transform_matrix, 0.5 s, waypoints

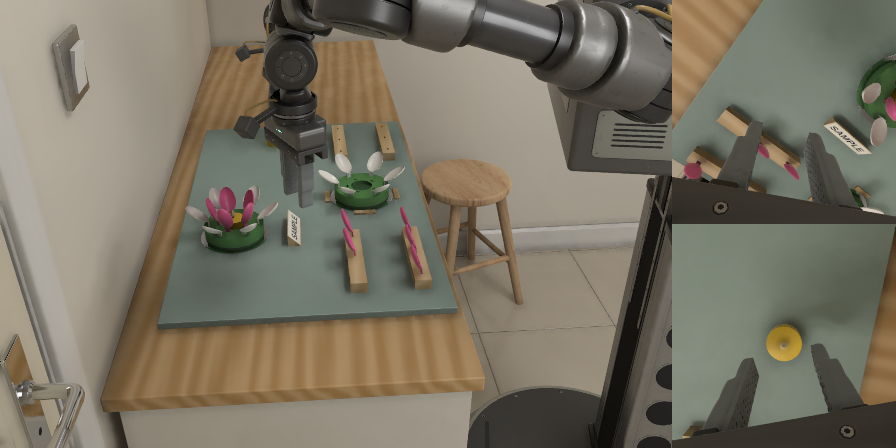R 683 -274 77, 15 9 -99, 52 -85 0, 49. L 525 220 164, 0 0 -100, 64 -77 0, 39. Base. Camera 299 1152 679, 15 -84 -51, -99 -16 -3
right matrix: 0.840 0.523 0.147 0.683 0.515 -0.852 0.088 -0.274 0.171 0.001 -0.985 0.077; gripper: 0.049
left matrix: 0.767 0.641 0.003 0.525 0.641 -0.767 0.000 0.220 0.002 0.001 -1.000 0.164; gripper: 0.039
base: 0.000 0.000 0.000

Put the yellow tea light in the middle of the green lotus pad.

right matrix: 0.839 0.523 0.151 0.689 0.515 -0.852 0.092 -0.271 0.177 0.001 -0.984 0.040
left matrix: 0.768 0.641 0.004 0.525 0.641 -0.768 -0.001 0.220 0.002 0.003 -1.000 0.164
